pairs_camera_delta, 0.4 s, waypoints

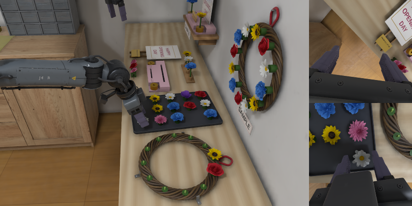R -43 52 897, 35 68 64, 21 61 -76, 53. L -191 -456 1320, 15 78 61, 64 39 -66, 94. Base. Camera 644, 0 -78 -62

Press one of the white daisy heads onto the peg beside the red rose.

R: position x=+0 y=+9 z=+8 rotation rx=+0.0 ry=+0.4 rz=+0.3 grip=-5 | L: position x=+0 y=+0 z=+0 | base forward=+0 left=+0 turn_left=+0.0
